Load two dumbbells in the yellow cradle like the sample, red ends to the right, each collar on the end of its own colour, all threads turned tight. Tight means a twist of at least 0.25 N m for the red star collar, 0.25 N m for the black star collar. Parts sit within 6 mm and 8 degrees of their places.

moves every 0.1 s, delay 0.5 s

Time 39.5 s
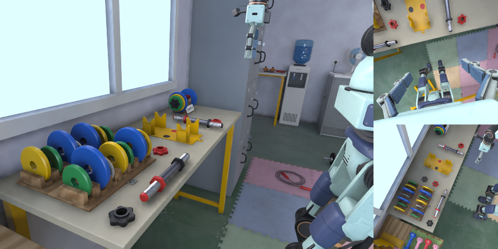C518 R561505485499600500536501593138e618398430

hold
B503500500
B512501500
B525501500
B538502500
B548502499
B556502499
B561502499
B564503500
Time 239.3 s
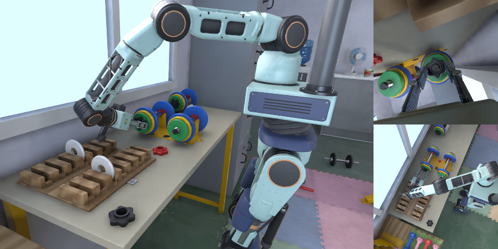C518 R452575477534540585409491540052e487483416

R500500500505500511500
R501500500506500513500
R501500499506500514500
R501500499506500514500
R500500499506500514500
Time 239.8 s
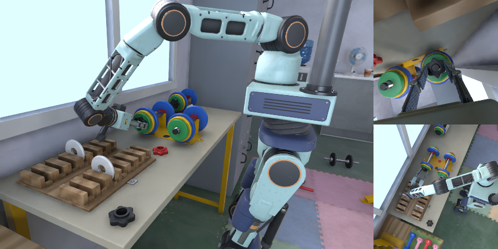C518 R452575477532540586409487540051e487482414

R500500499507500515500
R500500499507500515500
R501500499507500515500
R500500500506499513500
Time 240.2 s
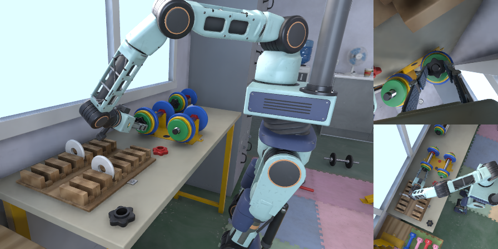C518 R452575477525538589414466538051e489480408

R500501500505499510500
R500501500504500507500
hold
hold
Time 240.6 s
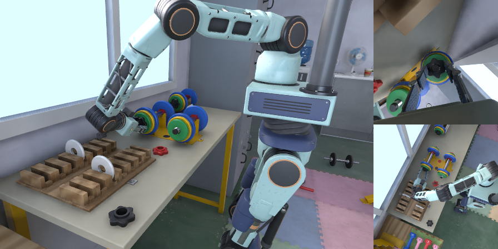C518 R452575477518535592423447535051e492482402

hold
hold
R499501500501499502518
hold
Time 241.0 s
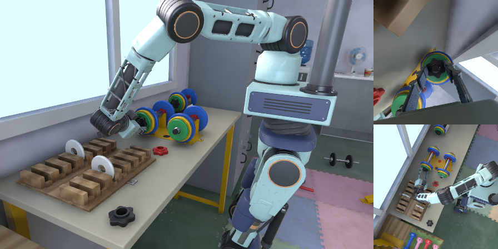C518 R452575477514532594429437532051e493483400

hold
hold
hold
hold
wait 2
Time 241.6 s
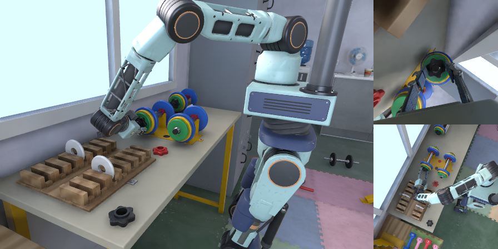C518 R452576477513532594430437532066e494483400

hold
R501497495
R501491490
R500479486
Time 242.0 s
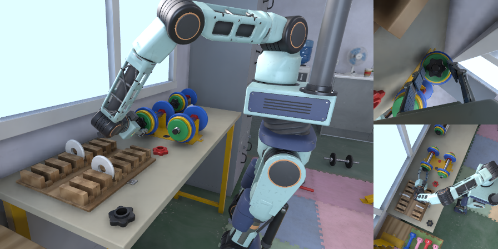C518 R452576477513532594430436531070e494483399

R501470483498500498503
R503472471490499492500
R505481459481498487500
R506492451477497485500
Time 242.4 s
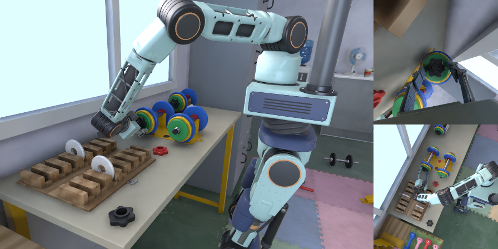C518 R452575476513532594430436531070e494482398

R506499448475495484500
R506503447474493484500
R506503446473491485505
R507503446473490487500
